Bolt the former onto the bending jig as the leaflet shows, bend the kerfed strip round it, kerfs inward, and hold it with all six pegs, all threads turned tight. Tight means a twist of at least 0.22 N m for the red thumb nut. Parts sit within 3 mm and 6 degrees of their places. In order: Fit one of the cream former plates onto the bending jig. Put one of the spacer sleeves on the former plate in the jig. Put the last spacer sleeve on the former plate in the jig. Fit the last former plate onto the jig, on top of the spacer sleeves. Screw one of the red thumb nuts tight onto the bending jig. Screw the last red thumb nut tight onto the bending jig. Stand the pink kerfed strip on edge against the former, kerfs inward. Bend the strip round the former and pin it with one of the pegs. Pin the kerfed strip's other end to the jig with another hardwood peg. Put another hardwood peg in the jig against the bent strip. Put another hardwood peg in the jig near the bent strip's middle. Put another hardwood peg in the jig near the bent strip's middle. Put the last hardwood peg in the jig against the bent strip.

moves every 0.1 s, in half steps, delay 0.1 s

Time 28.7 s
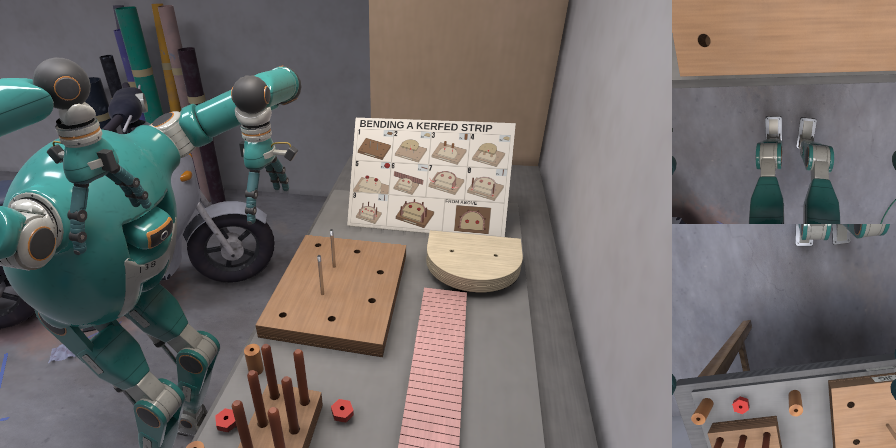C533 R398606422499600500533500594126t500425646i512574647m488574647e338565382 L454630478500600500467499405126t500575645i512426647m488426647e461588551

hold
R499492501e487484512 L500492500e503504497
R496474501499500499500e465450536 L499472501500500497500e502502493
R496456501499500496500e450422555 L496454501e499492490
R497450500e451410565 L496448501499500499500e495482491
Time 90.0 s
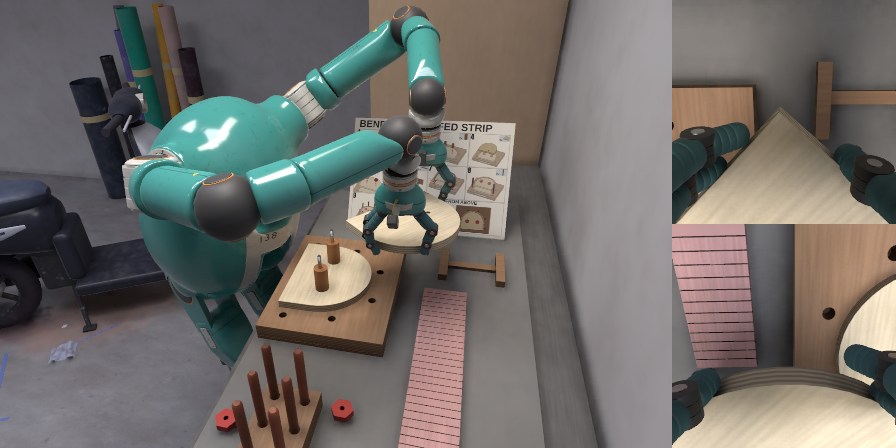C533 R522637438501599511402499518082t500453645i512544647m488560646e458585392 L540637486502600507596500472057t500539646i512472646m488458647e540558554

R482496495503466500500m500490501 L425492467494474500500
R482494495503468500500 L425492464494472500500
R482496498504468499500t500502500 L428494461493472501500
R482498498504466499500i500499500m500489502 L429494460494474500500
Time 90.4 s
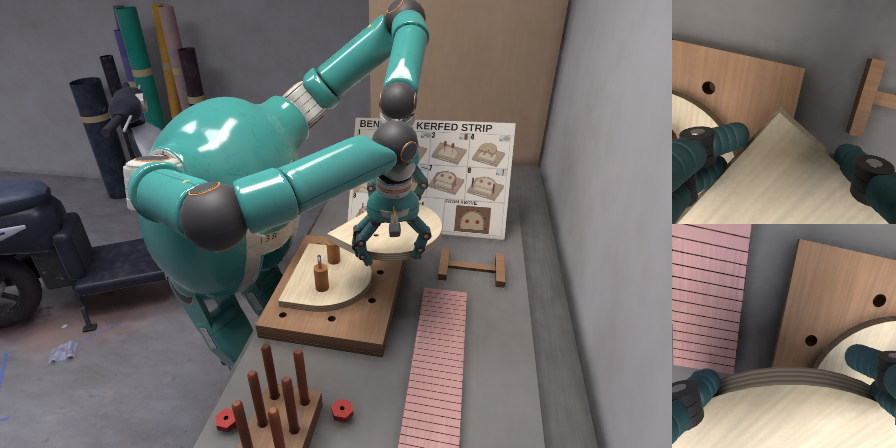C533 R518637432498599511400498496082t500453645i512544647m488560646e454586388 L524637483501600507600500494057t500539646i512471646m488458647e536553548

R482498501503468500500 L432492460494474500500
R482498504504470502500 L439492462494476500500
R484498507504474502500m500489501 L450492462494480500500e473478460
R488498511503480500500t500503501m500489501 L463494466494486500500
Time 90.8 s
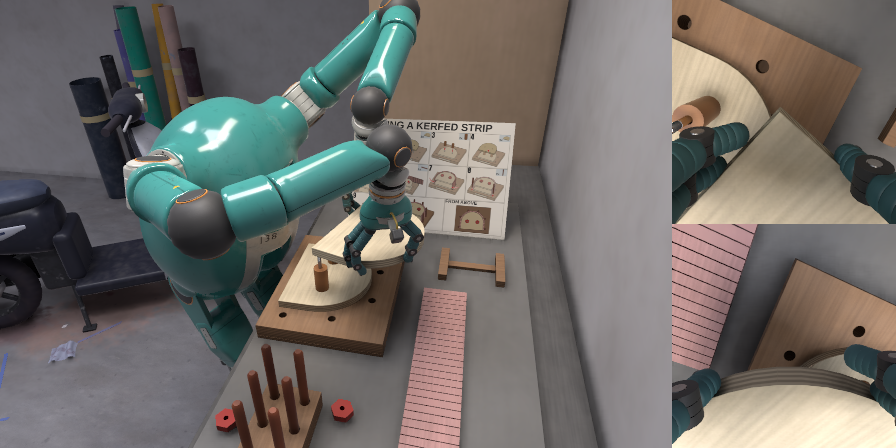C533 R514637428496599511403498475082t500453645i512544647m488560646e450587386 L510637478499600508599500514057t500539646i512471646m488458647e532548539

R491498514503484500500 L474494470494490500500
R492500518504488502500 L487494474
Rt500502500
hold
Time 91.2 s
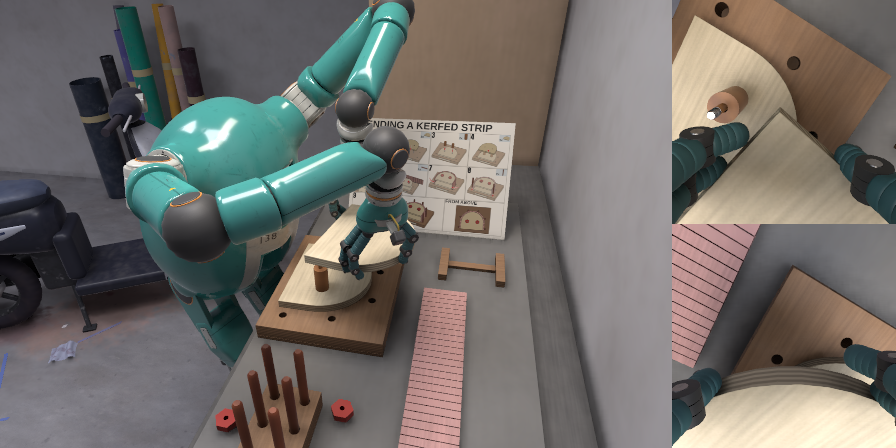C533 R512637426495599510406498467081t500453646i512544647m488560646e449587385 L503637476498600508597500523057t500539646i512471646m488458647e528546534

hold
B496498503
B486492512
B473484524
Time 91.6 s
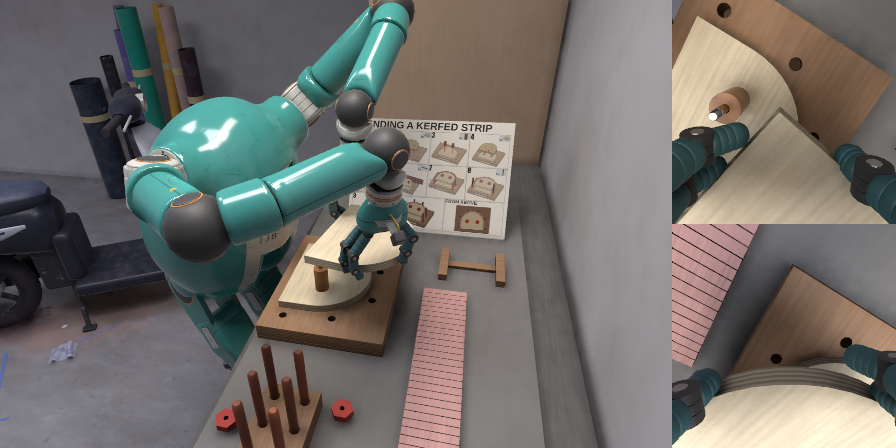C533 R512637427494599510406498466081t500453646i512544647m488560646e449588385 L503637477498600508597500524057t500539646i512471646m488458647e528546535

B462477534
B456473538
B456474538
B462478533
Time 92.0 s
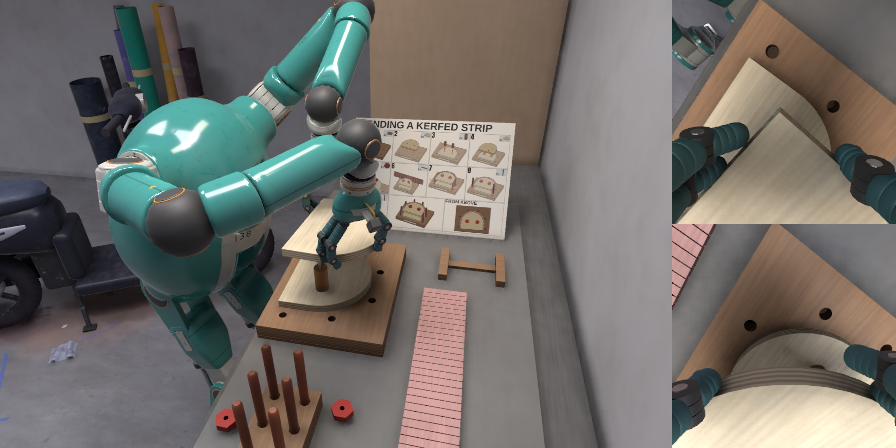C533 R499636437494599509410498456081t500453646i512544647m488560646e443587388 L485637485497600507594500534057t500539646i512471646m488458647e508546545

B474484523
B488493511
hold
hold
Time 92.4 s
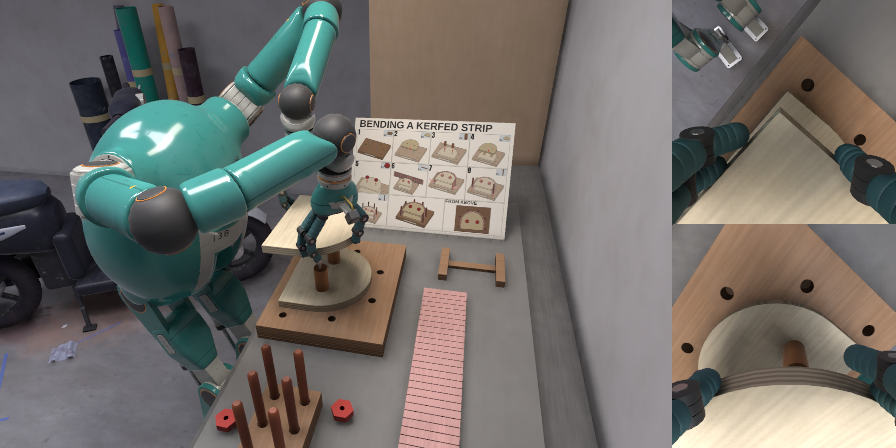C533 R492636442493599509413499451081t500453646i512544647m488560646e437587390 L474637489497600507592500539057t500539646i512471646m488458647e490546551

hold
hold
hold
hold
